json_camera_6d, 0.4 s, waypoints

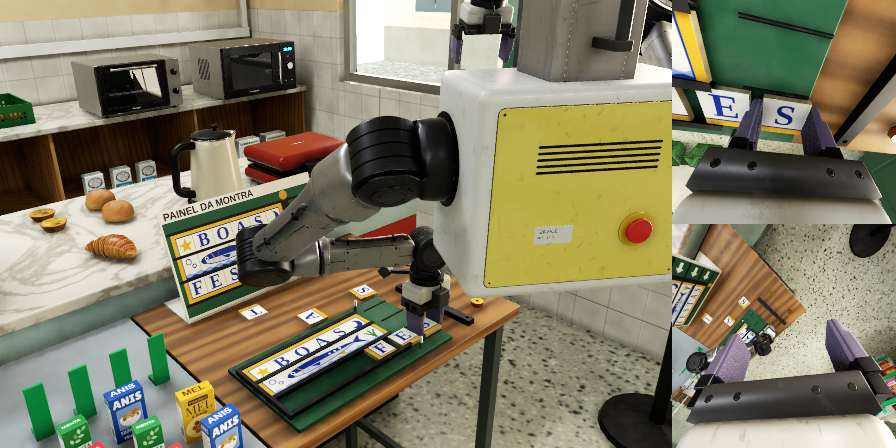R 306 -358 1232, 0 82 57, 99 -6 10, 94. L 188 208 1227, 2 92 38, 75 -27 60, 49. Base. Camera 697, -2 -92 -39
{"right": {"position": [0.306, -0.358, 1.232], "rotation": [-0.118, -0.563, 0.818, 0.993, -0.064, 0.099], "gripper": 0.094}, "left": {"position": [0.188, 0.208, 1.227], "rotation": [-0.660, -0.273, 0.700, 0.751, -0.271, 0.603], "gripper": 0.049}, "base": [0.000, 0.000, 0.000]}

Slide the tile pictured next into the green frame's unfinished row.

{"right": {"position": [0.305, -0.358, 1.232], "rotation": [-0.119, -0.561, 0.819, 0.993, -0.066, 0.099], "gripper": 0.094}, "left": {"position": [0.163, 0.216, 1.208], "rotation": [-0.660, -0.274, 0.700, 0.751, -0.270, 0.603], "gripper": 0.063}, "base": [0.000, 0.000, 0.000]}
